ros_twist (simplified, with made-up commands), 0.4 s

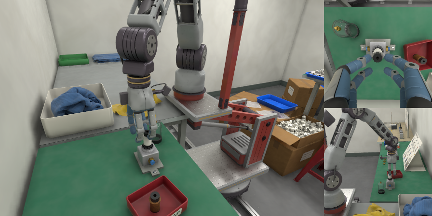R 665 334 118, 0 0 -100, -2 100 0, 29, tips 18 -22 147, 18 22 147, -18 22 147, -18 -22 147. Camera 798 779 433, -36 -81 -45, -92 40 1

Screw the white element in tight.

twist: {linear: {x: -0.018, y: 0.033, z: -0.002}, angular: {x: 0.00, y: 0.01, z: 2.25}}
gripper: {position: 0.029}
thumb: {thumb_x: 0.000, thumb_y: 0.000, thumb_z: 0.000}
index: {index_x: 0.000, index_y: 0.000, index_z: 0.000}
middle: {middle_x: 0.000, middle_y: 0.000, middle_z: 0.000}
ring: {ring_x: 0.000, ring_y: 0.000, ring_z: 0.000}
